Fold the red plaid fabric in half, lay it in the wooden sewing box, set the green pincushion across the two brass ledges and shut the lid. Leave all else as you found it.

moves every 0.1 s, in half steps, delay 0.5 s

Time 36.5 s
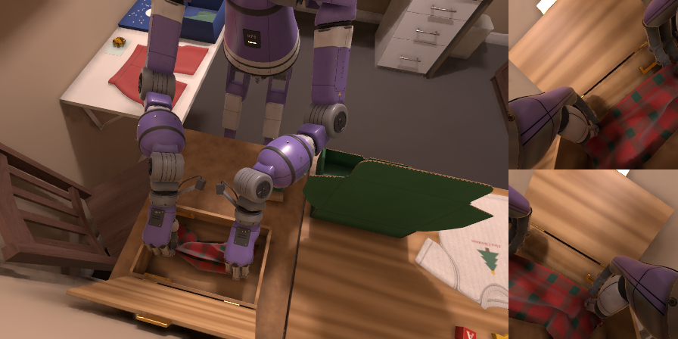C561 R450673284503597475475476406000t518540623i521556625m503548626r488547622e432636392 L493673275503597475525524594000t516451621i521438625m504439624r488442622e552635364

hold
hold
hold
R500500498t499515494i500492497m502493496 L500502492t501491496i499509497m501503499
R499500496500502500500t501522490i499487495m502491495 L499502486t502484492i499513496m501505499
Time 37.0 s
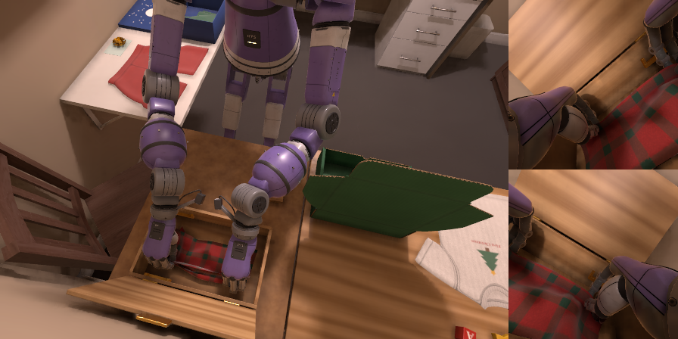C561 R449679279502596471475473407000t518540623i521556625m503548626r488547622e436634388 L492679269502596472525527593000t516451621i521438625m504439624r488442622e546634362

R499500494t501523489m501490494 L496500484t503483491i499514495
R499500494t500523489 L497500486499502502500
Rt499515493i500492496m501496496r499505500 L498498490t502492495i500509497m500502499r500498500
R500498498t498500499i501502499m501508500r499511501 L498498492500500500500t500508501i500502499m500497500r500495500
R499498496t497489501i501508500m501516500r499520502 L498496492t499519503i500497500m499494501r500493500
Rt497486502i501509501m501515499r500514500 L498496492t499521504i500496501m499493502
